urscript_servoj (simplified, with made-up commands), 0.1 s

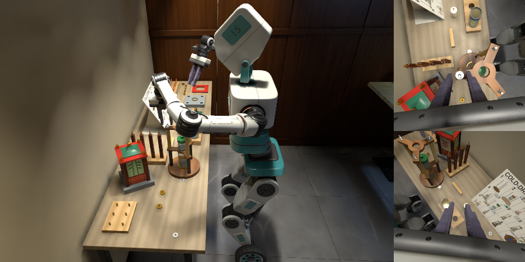R joints 124 86 -84 127 -64 89 3, 360 -279 367, 36 35 -87, 71 -71 0, 28. L joints 108 29 -87 91 -68 90 -26, 462 67 312, 0 -21 -98, -100 0 0, 36. Torso joints 339. Base. Camera 215 1249 1060, 7 -83 -56, -100 -6 -3
right: servoj([2.1611, 1.5058, -1.4726, 2.2127, -1.1144, 1.5552, 0.0462])
right: rq_move(199)
left: servoj([1.8862, 0.5133, -1.5204, 1.5940, -1.1951, 1.5749, -0.4477])
left: rq_move(183)
set_torso([0.339])
set_base([0.000, 0.000, 0.0000])

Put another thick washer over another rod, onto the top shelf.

left: servoj([1.9064, 0.5218, -1.5087, 1.5809, -1.1786, 1.6110, -0.4580])
left: rq_move(175)
set_base([0.000, 0.000, -0.0001])
